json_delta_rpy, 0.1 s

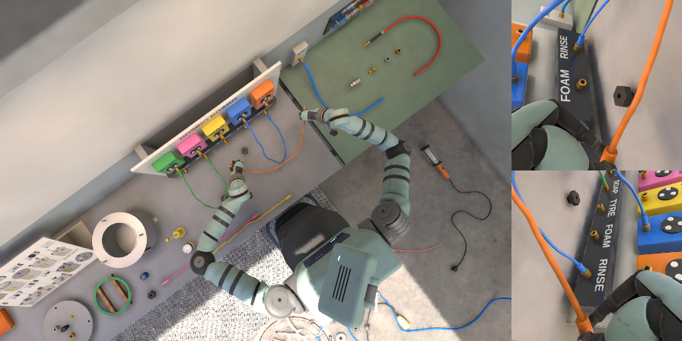R 568 -296 146, 43 -27 -86, 54 84 0, 1, tips 11 29 104, 13 48 106, 5 38 52. L 569 98 87, 41 29 -87, -57 82 0, 2, tips 11 -29 105, 13 -49 106, 5 -38 53. Base. Camera 422 56 1323, 6 -3 -100, -60 -80 -1

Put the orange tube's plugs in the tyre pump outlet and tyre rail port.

{"right": {"position": {"x": 0.0, "y": 13.2, "z": 7.2}, "rotation": {"roll": -0.2, "pitch": 0.6, "yaw": 3.6}, "grip": 0.00}, "left": {"position": {"x": -0.3, "y": -3.7, "z": 3.0}, "rotation": {"roll": -0.3, "pitch": 0.3, "yaw": -4.3}, "grip": 0.00}}
